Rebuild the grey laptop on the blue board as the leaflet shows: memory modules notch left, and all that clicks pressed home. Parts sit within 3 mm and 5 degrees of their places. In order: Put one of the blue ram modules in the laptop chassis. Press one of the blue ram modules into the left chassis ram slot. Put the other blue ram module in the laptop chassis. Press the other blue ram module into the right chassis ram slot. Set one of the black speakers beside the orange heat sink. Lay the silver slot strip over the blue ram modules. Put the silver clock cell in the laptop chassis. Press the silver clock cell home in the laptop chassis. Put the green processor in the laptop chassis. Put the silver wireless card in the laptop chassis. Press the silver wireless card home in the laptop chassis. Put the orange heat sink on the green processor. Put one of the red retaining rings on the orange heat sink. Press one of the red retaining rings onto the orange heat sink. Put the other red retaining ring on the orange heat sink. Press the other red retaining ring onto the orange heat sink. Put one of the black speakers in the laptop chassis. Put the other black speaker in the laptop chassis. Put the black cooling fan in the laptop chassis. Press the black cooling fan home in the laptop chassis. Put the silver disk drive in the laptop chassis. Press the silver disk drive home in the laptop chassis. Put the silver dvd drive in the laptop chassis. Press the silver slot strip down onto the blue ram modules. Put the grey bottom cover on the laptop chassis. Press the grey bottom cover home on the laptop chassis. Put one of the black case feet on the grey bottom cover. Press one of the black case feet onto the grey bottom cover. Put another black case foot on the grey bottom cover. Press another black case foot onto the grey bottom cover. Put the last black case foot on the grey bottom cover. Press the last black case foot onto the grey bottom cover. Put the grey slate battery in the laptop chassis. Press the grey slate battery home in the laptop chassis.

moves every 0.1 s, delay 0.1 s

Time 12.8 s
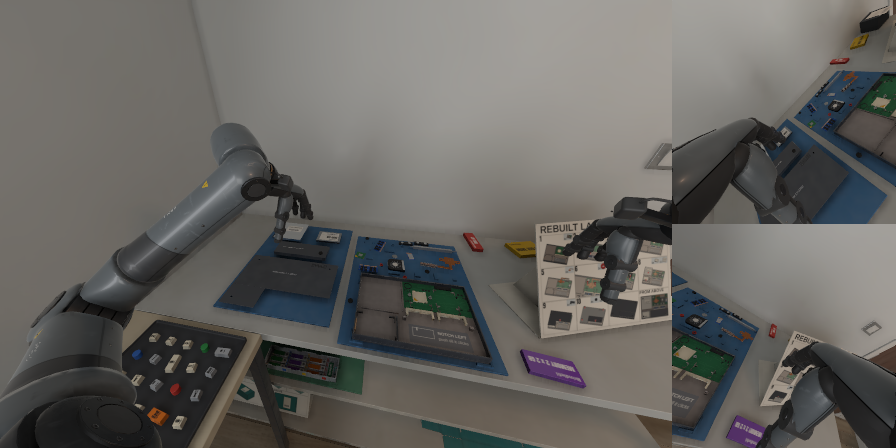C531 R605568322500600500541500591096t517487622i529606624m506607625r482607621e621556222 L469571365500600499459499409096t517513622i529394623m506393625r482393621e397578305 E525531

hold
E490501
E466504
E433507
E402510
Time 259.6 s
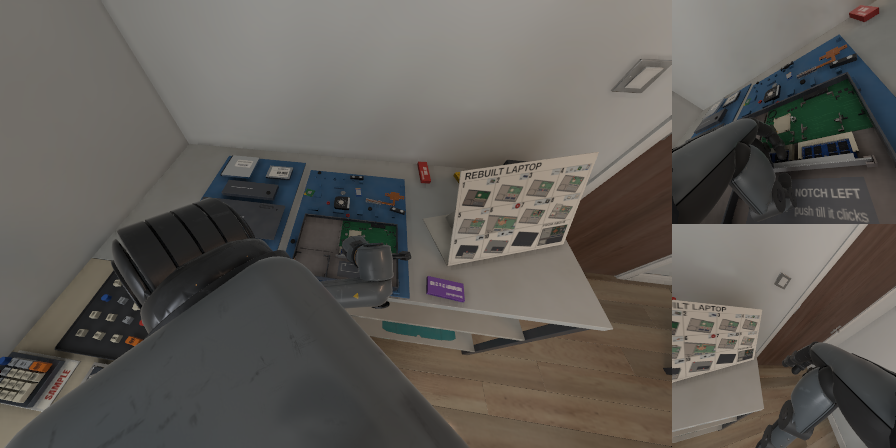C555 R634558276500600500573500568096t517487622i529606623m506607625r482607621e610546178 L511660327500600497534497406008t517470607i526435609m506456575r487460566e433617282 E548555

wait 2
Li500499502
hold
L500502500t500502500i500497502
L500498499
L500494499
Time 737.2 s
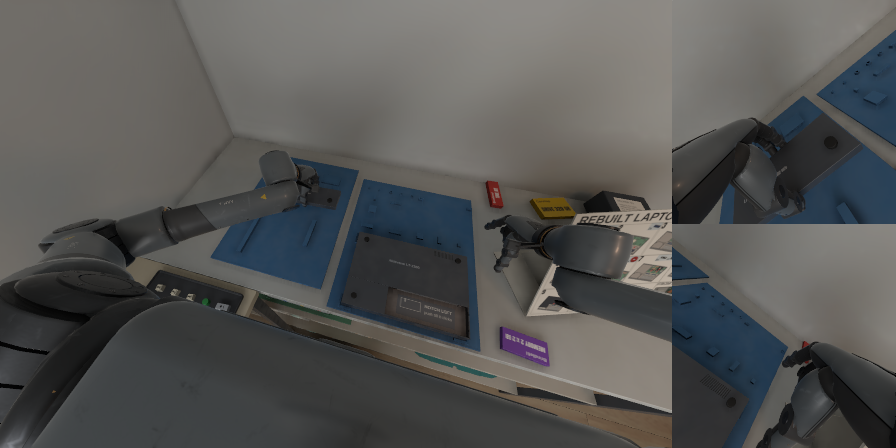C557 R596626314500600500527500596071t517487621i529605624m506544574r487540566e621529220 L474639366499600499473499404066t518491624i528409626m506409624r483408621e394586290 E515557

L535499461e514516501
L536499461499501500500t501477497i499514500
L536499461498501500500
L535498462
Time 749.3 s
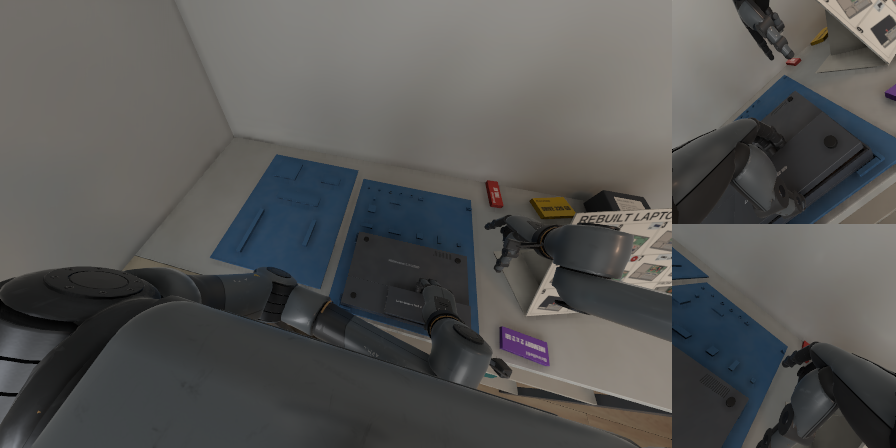C557 R596626314500600500527500596071t517487621i529605624m506544574r487540566e621529220 L553649280497600505471504404066t518491624i528409625m506409624r483409620e462614281 E515557

L498500500i500515500r499503500
Li500515500r499503500
Li500515500r499503500
L498499500i500515500r499503500
Li500515501r499503500
Li500515501r499503500
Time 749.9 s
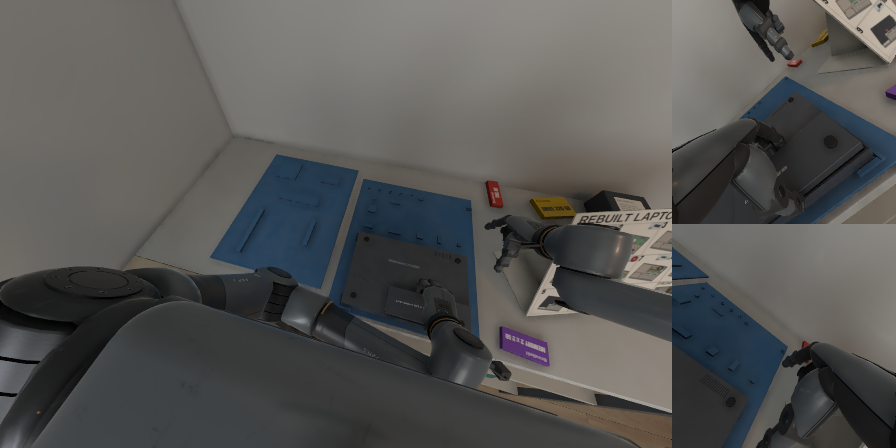C557 R596626314500600500527500596071t517487621i529605624m506544574r487540566e621529220 L553649280497600507472506404066t518491624i528409625m506409624r483409620e462613281 E515557

Li500515500r499503500
Li500515500r499503500
Lt499477497i500515500r499503500
Li500514500r499503500
Li500514500r499503500
Li500514500r499503500
Lt498477497i500515500m501507499r499503500
Li500515500m501507499r499503500
Li500515500m501507499r499503500
Li500514500m501507499r499503500
Li500514500m501507499r499503500
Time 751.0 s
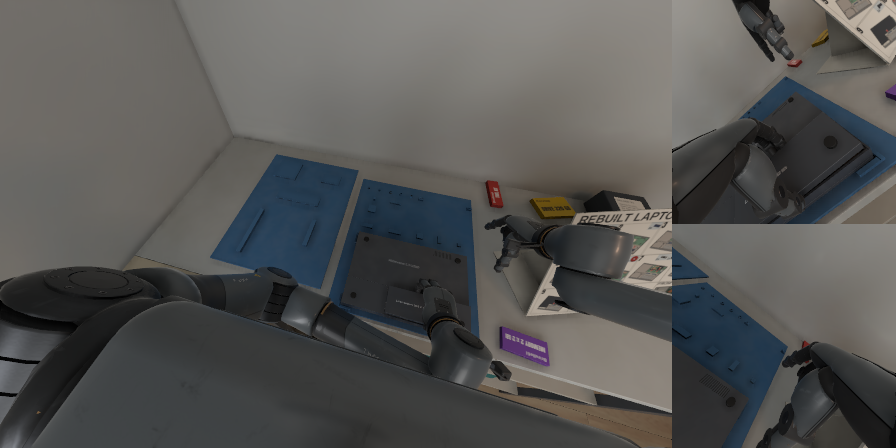C557 R596626314500600500527500596071t517487621i529605624m506544574r487540566e621529220 L553649280497600507472506404066t517491624i528409625m506409624r483409620e462614281 E515557

Li500514500m501507499r499503500
Li500514501r499503500
Li500514501r499503500
Li500514501m501507500r499503500
Li500515500r499503500
Li500515500m501507499r499503500
Li500515500m501507499r499503500
Li500514500m501507499r499503500
Li500514500m501507499r499503500
Li500514500m501507499r499503500
Li500514500m501507499r499503500
Li500514500m501507499r499503500
Li500514500m501507499r499503500
Li500514500m501507499r499503500
Li500514500r499503500
Li500514501m501507500r499503500
Li500514501m501507500r499503500
Li500514500r499503500
Li500515500m501507499r499503500
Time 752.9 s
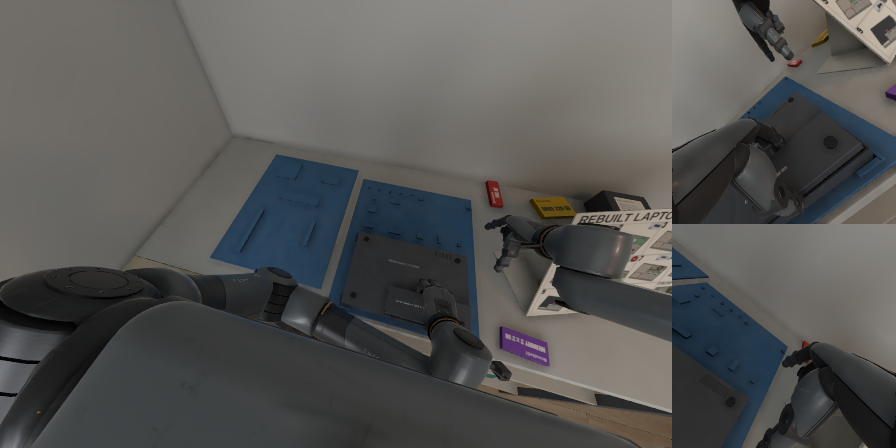C557 R596626314500600500527500596071t517487621i529605624m506544574r487540566e621529220 L553649280497600507472506404066t517491624i528409626m506409624r483409620e462614281 E515557

L498499500i500515500m501507499r499503500
L498499499i500514500m501507499r499503500
Li500514500m501507499r499503500
L498499499i500514500m501507499r499503500
Li500514500m501507499r499503500
L498501499t499486499i500509501m500505500r499502500
Lt500498500i500502500m500501500r500501500
Lt500501500i500499500m500499500r500499500
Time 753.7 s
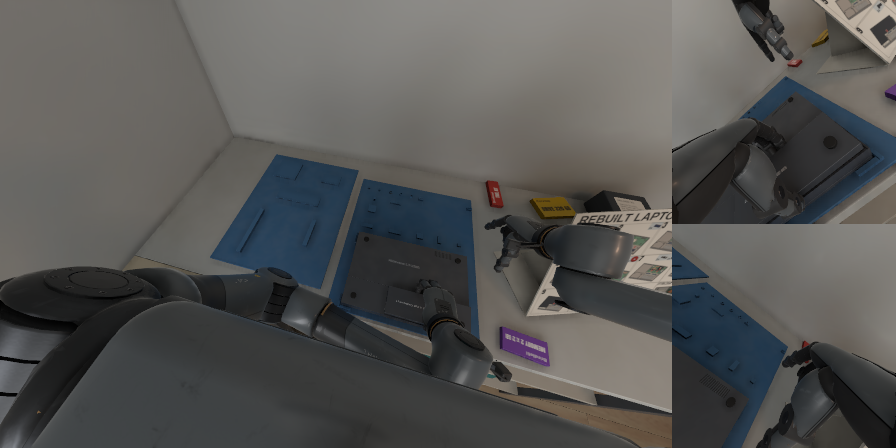C557 R596626314500600500527500596071t517487621i529605624m506544574r487540566e621529220 L553649280497600507472506404066t517491624i528409625m506409624r483409620e462614281 E515557

Lt500502500i500499500m500499500r500498500
Lt499502500i500498500m500498500r500498500
Lt500503500i500498500m500497500r500497500
Lt500507500i500496500m500496500r500497500
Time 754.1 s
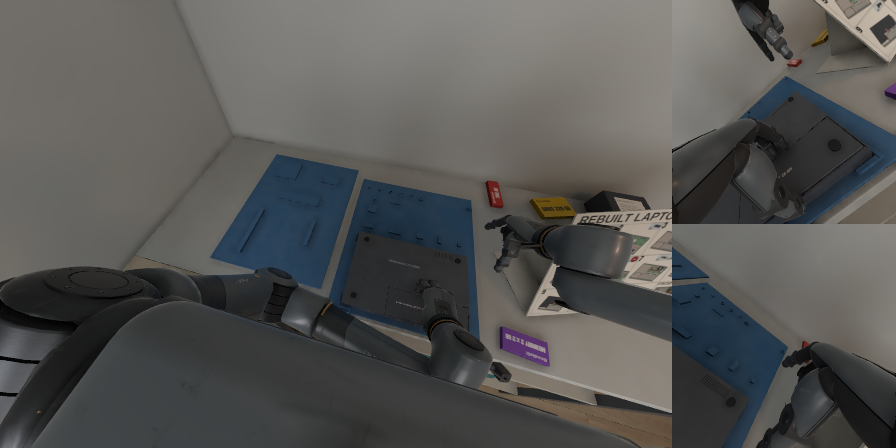C557 R596626314500600500527500596071t517487621i529605624m506544574r487540566e621529220 L553649280497600507472506404070t517493624i528407625m506407624r483407620e462614281 E515557

L500500500t500507500m500499501r500498501
Li500499500
Li500501500
Li500502500
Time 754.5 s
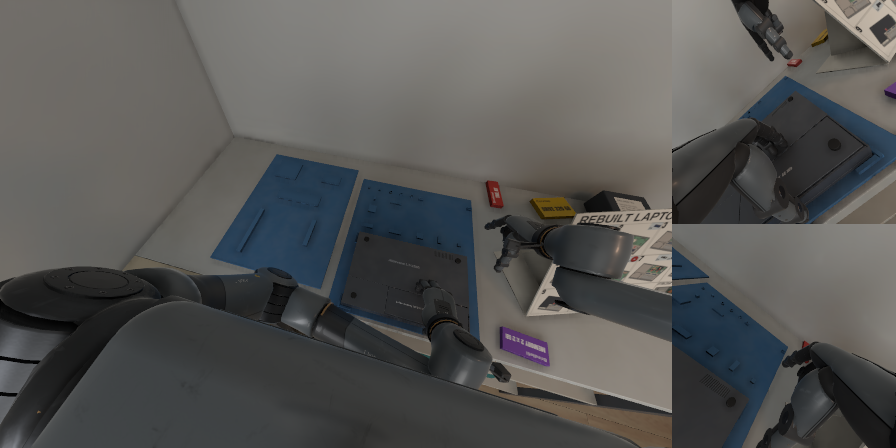C557 R596626314500600500527500596071t517487621i529605624m506544574r487540566e621529220 L553649280497600507471506404080t517501624i528404625m506405625r483404621e462614281 E515557

Lr500501500
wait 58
L500494502
L501488505e503497506
L503491513501499499500e502496509
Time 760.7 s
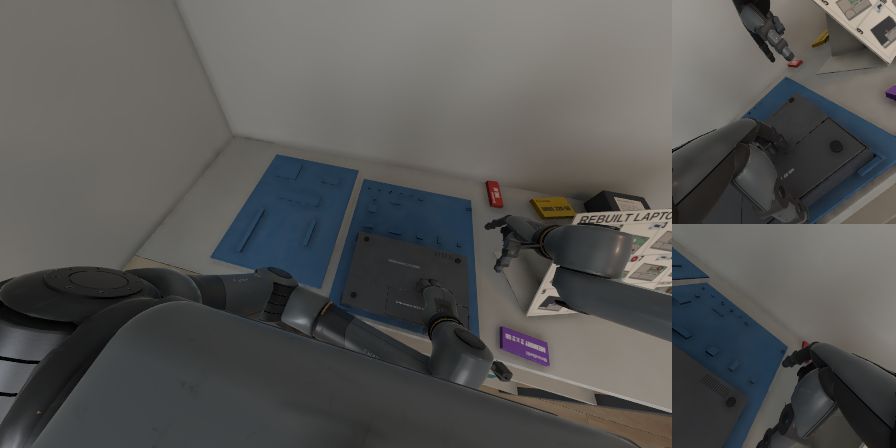C557 R596625314500600500527500596071t517487621i529605624m506544574r487540566e621529220 L553647280497600507471506404080t517501624i528405625m506405625r483405621e462614281 E515557

L505498521501499498500
L506501524501499498500
L505501523501499498500
L503504515500499498500
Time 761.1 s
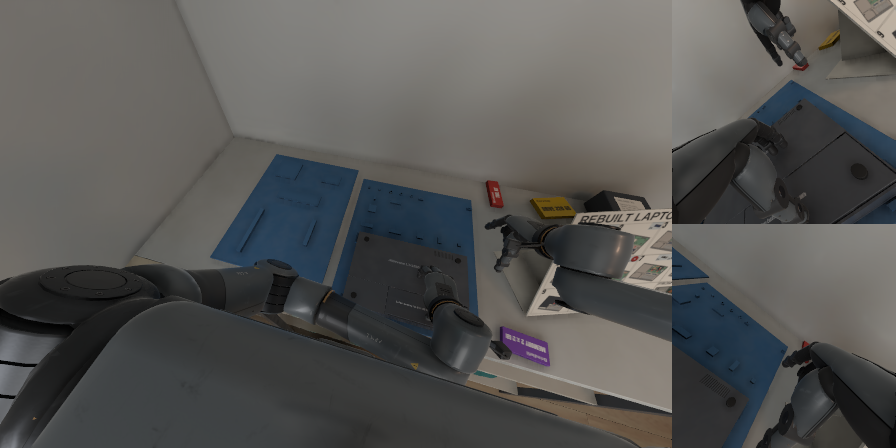C557 R596625314500600500527500596071t517487621i529605624m506544574r487540566e621529220 L556646289499600508473508404080t517501624i528405625m506405625r483405621e463612284 E515557

L501508507
L500510502
L500511500
L499515500501500500500t501499500
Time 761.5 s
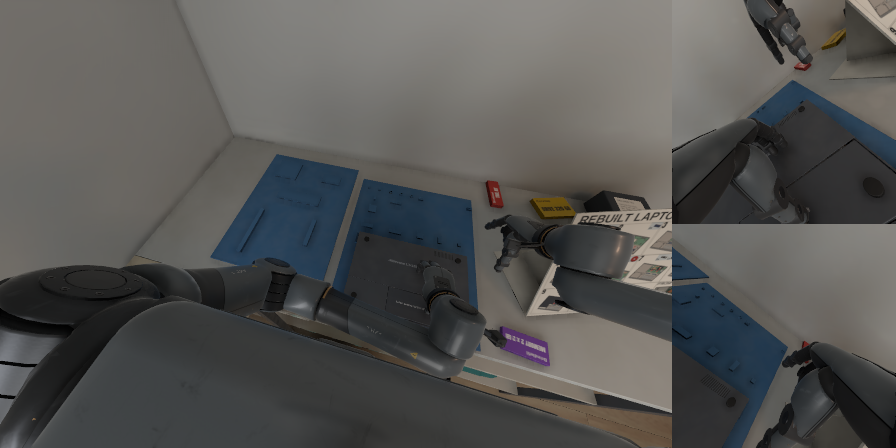C557 R596625314500600500527500596071t517487621i529605624m506544574r487540566e621529220 L557648293501600507474507404081t516502624i528405625m506405625r483405621e462612286 E515557

L499518500
L498519500t503498500i500500499
hold
Lt504497501
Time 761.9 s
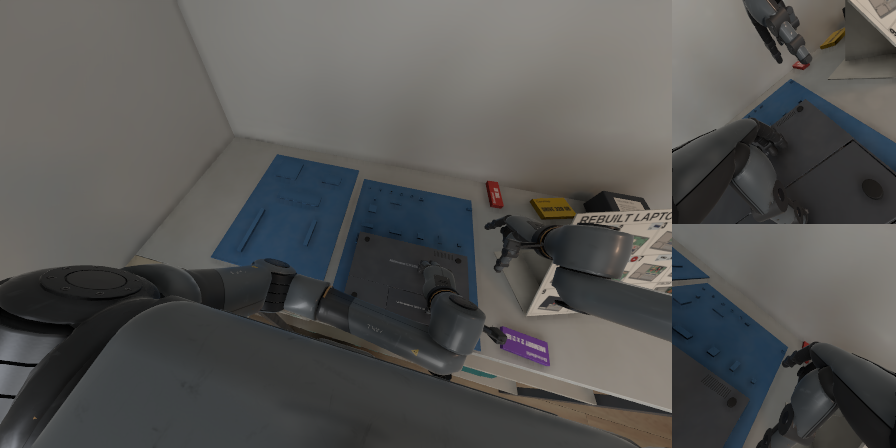C557 R596625314500600500527500596071t517487621i529605624m506544574r487540566e622529220 L558648293502600505473505404081t514503623i528406625m506405625r483405621e463612285 E515557

Lt505497501
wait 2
Lt506496502
hold
Lt506496502
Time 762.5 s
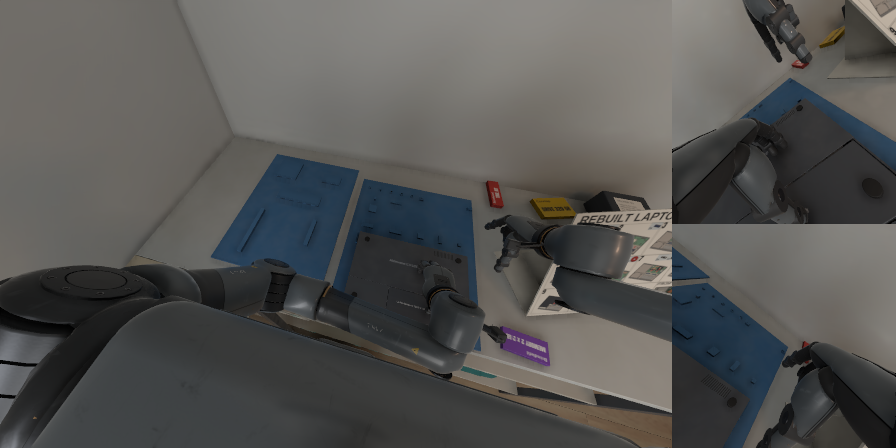C557 R596625314500600500527500596071t517487621i529605624m506544574r487540566e622529220 L558648293502600504473504404081t515503623i528405624m506405625r483405621e462612285 E515557

Lt506496501
Lt507495501
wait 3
Lt507495501
hold
Lt507494501
hold
Lt507494501
hold
Lt508494501
hold
Lt508493501
hold
hold
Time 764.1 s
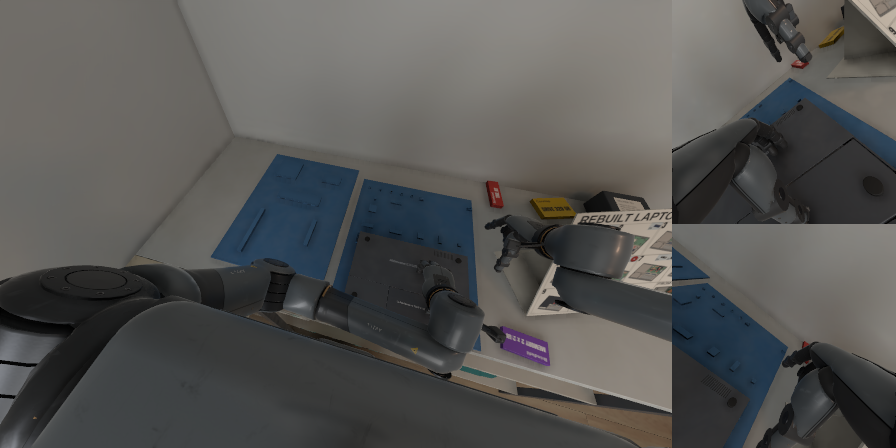C557 R596625314500600500527500596071t517487621i529605624m506544574r487540566e622529220 L557648293501600504473504404081t517502623i528405624m506405625r483405621e462612285 E515557

hold
hold
Lt508493502
hold
hold
hold
Lt508492501
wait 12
Lt507492502
hold
hold
Lt507491501
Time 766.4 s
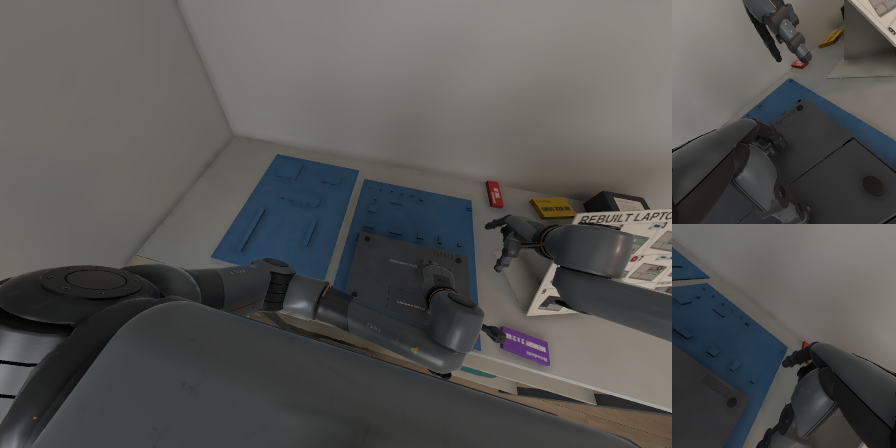C557 R596625314500600500527500596071t517487621i529605624m506544574r487540566e622529220 L557648293501600504473504404080t517502624i528405624m506405625r483405621e462612286 E515557

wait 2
L499516499
L500509500
L500500500e502497503
L499486501
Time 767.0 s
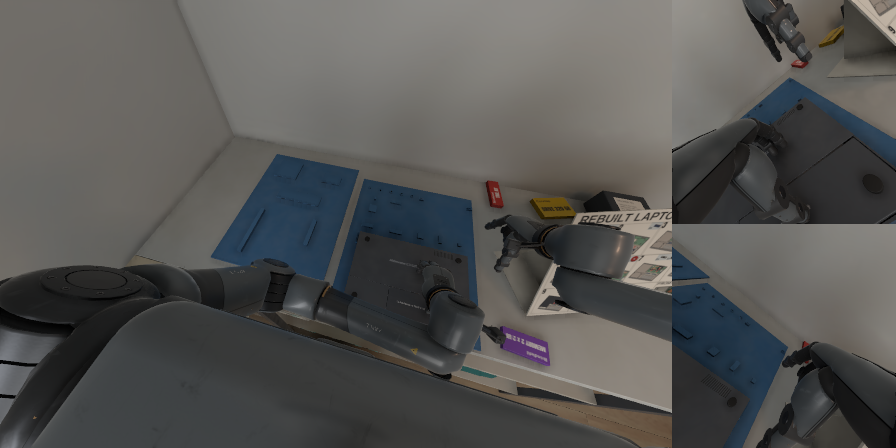C557 R596625314500600500527500596071t517487621i529605624m506544574r487540566e622529220 L557648292500600504473504404079t518500624i528405624m506405625r483405621e462612285 E515557

L496473504504501500500t503498501i500498501m500498500r500497500
L482473511502505500500t496513499i501492500m500492500r499492500
L468482520501510500500t494519497i501490499m500488500r499491500
L459489527500513501500i501492499e449492524
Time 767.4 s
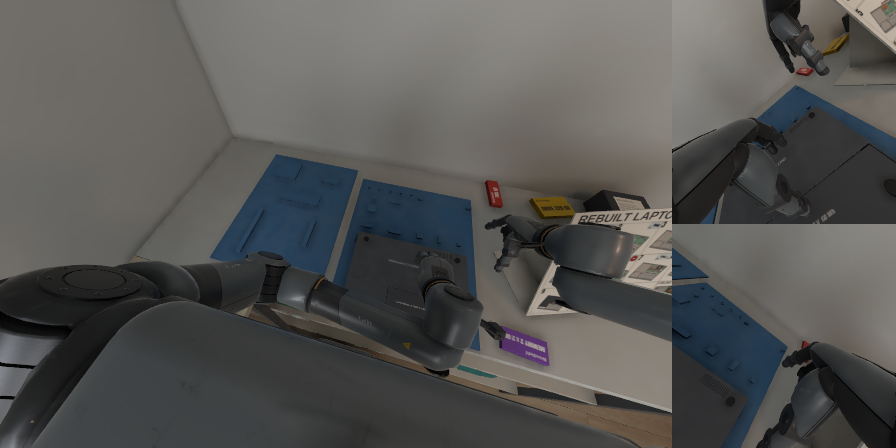C557 R596625314500600500527500596071t517487621i529605624m506544574r487540566e621529220 L551638296501600507468507406085t521501625i528400625m506401625r483400621e458611289 E515557

L457493529499513501500r500495500e443487522
L457494529498513501500e440483517
L457494528498514501500
L457494528499514501500r500499500
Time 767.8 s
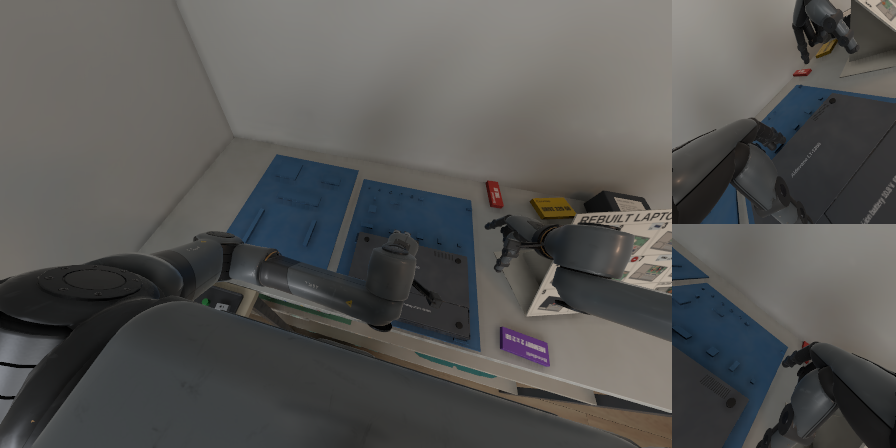C557 R596625314500600500527500596071t517487621i529605624m506544574r487540566e621529220 L532635308501600505449505414096t518512622i529396624m506393625r482394621e434605297 E515557

L456495529499513501500
L456495529499513502500e444463501
L457495529499514502500e448457499
L457494530499514501500e452453495
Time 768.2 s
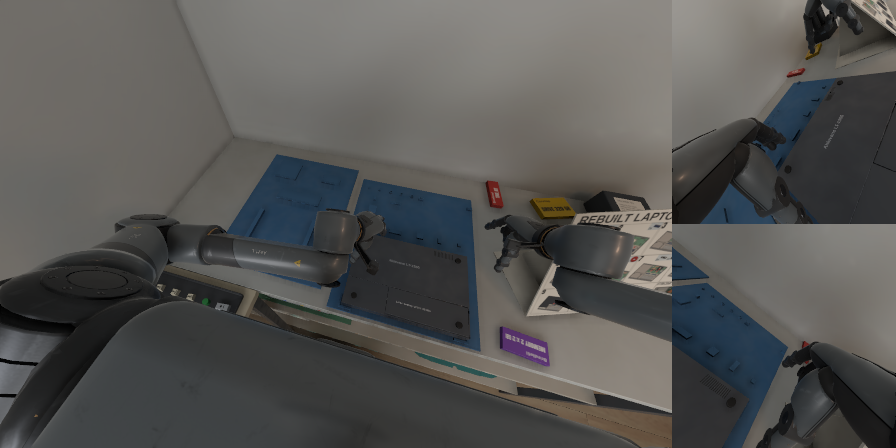C557 R596625314500600500527500596071t517487621i529605624m506544574r487540566e621529220 L513632321500600503432503427096t518513622i529396624m506393625r482393621e408592299 E515557

L457494529499513501500e458450492
L457494529499513501500
L457495529498514501500
L459495528498513501500
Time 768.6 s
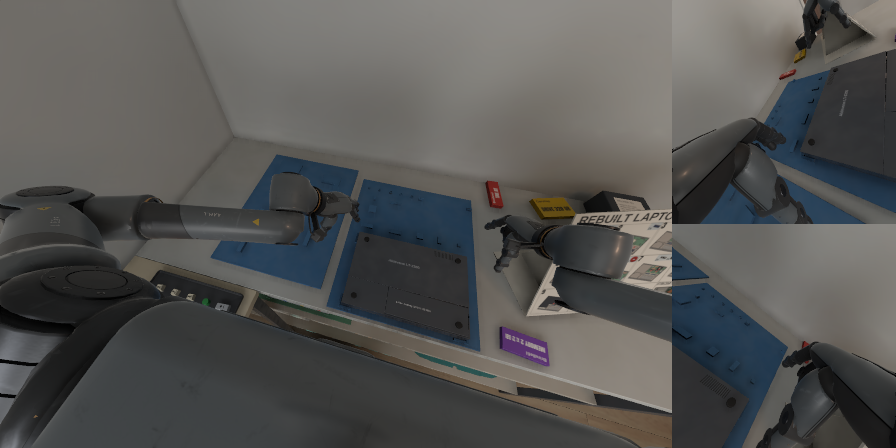C557 R596626314500600500527500596071t517487621i529605624m506544574r487540566e621529220 L494630334499600502417500444096t518513622i529396624m506393625r482393621e390570296 E515557

L464495525499511501500
L473496519499508501500
L483497511499505501500
L491499505
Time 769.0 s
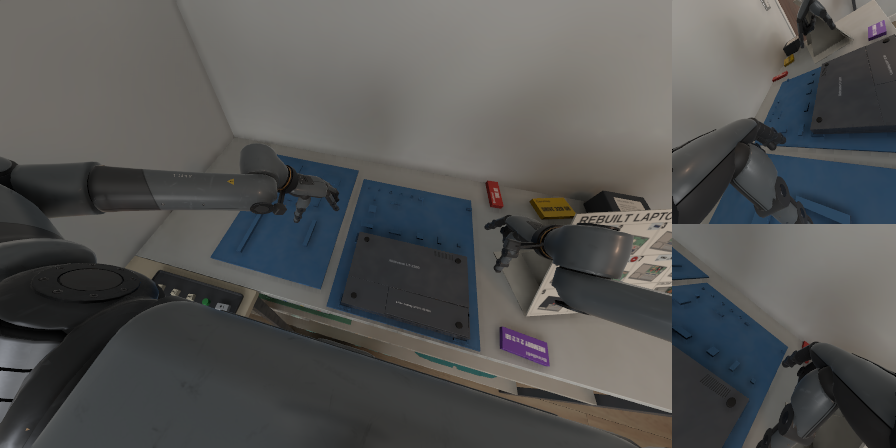C557 R596626314500600500527500596071t517487621i529605624m506544574r487540566e621529220 L480627343499600500410499457096t518513622i529396624m506393625r482393621e383553293 E515557

L497500501500501500500
hold
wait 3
L500501500
L500502500
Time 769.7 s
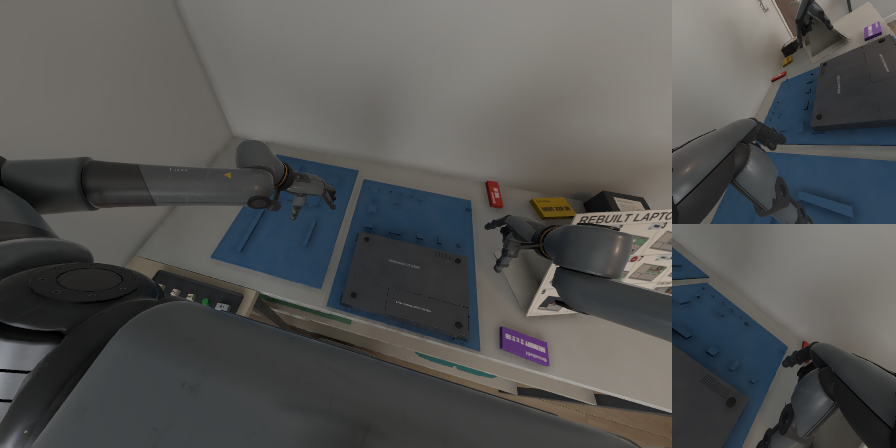C557 R596626314500600500527500596071t517487621i529605624m506544574r487540566e621529220 L478627344499600500409499458096t518513622i529396624m506393625r482393621e383551293 E515557

hold
hold
hold
hold
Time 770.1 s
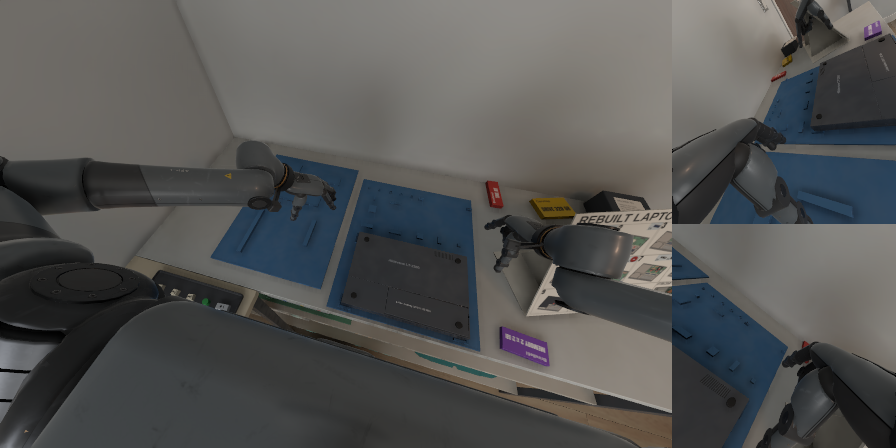C557 R596626314500600500527500596071t517487621i529605624m506544574r487540566e621529220 L478628344499600500409499458096t518513622i529396624m506393625r482393621e383551293 E515557

hold
hold
hold
hold
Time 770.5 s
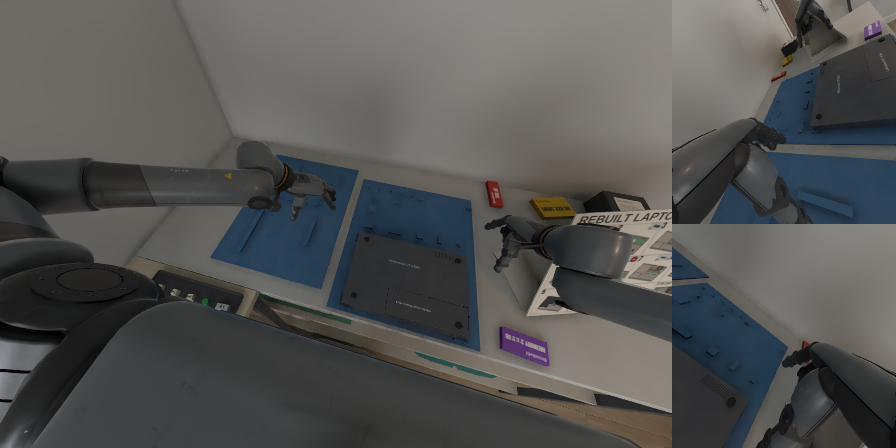C557 R596626314500600500527500596071t517487621i529605624m506544574r487540566e621529220 L478628344499600500409499458096t518513622i529396624m506393625r482393621e383551293 E515557

hold
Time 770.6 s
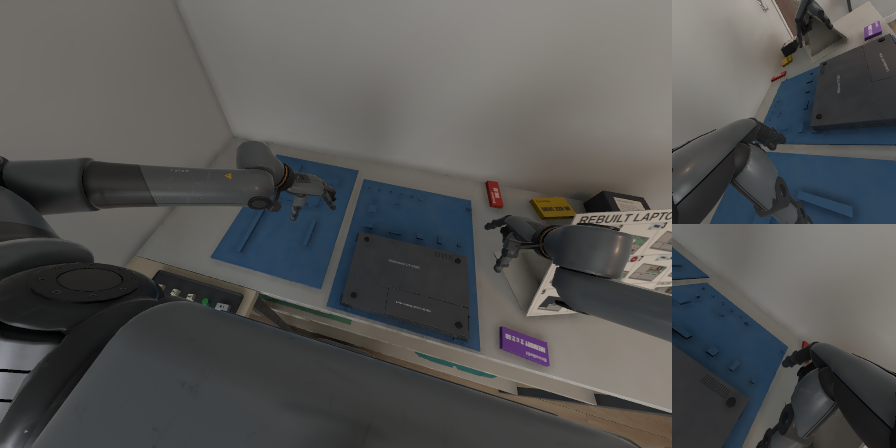C557 R596626314500600500527500596071t517487621i529605624m506544574r487540566e621529220 L478628344499600500409499458096t518513622i529396624m506393625r482393621e383551293 E515557

hold
hold
hold
hold
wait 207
done
